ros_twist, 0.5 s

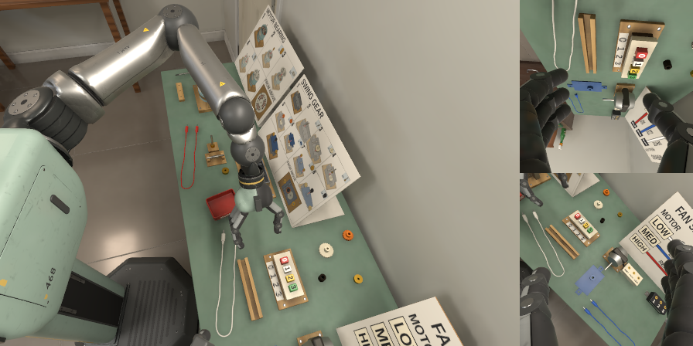R 466 -188 1187, 54 42 -73, 83 -44 36, 126, tips 0 -75 145, 23 74 147, 0 74 147, -23 74 147. L 509 86 985, 13 -51 -85, 97 23 0, 84, tips 0 52 145, 23 -50 147, 0 -50 147, -23 -50 146. Base. Camera 466 -182 1689, 6 54 -84, 100 -3 5

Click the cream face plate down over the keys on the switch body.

finished: true
